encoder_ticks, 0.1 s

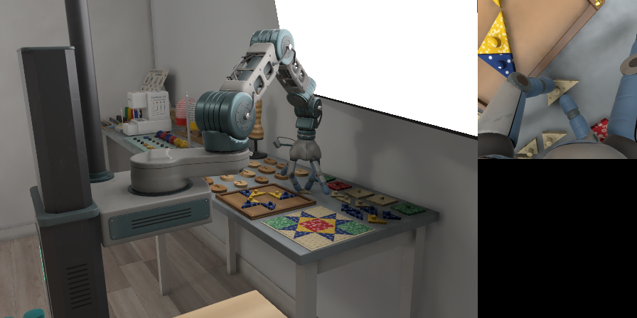R joints 18 -43 46 92 -2 46 29, 591 132 25, -7 0 -100, 100 -4 -7, 17, tips 0 -18 158, 124 0 138, 0 18 158, -124 0 138. Torso joints 568. Base. Camera -245 -963 465, 46 85 -24, 87 -48 -3
2258,1556,2577,3091,2022,2566,2376,17,0,-18,158,124,0,138,0,18,158,-124,0,138,568,0,0,2048

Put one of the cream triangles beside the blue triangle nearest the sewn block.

2258,1555,2576,3092,2022,2565,2375,15,0,-16,158,124,0,138,0,15,158,-124,0,138,568,0,0,2048
